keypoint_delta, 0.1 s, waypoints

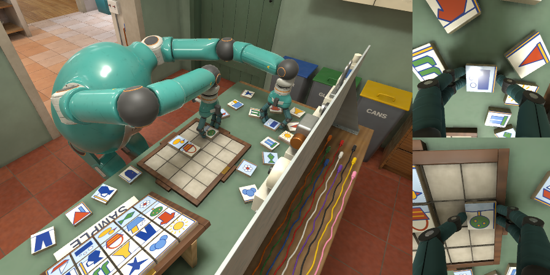R 22 614 710, 3 100 4, 60 -5 80, 51, tips 0 -34 146, 12 34 147, -12 34 147. L 290 626 776, 0 100 -1, 78 0 -63, 55, tips 0 36 146, 12 -36 147, -12 -36 147. Base. Camera 657, 1 68 73, 100 -2 0

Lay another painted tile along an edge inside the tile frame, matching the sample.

R500499500508499512491500489t500508498i500493499m500493499 L499499500487501512515501488t500490498i500507499m500507499 B500500500
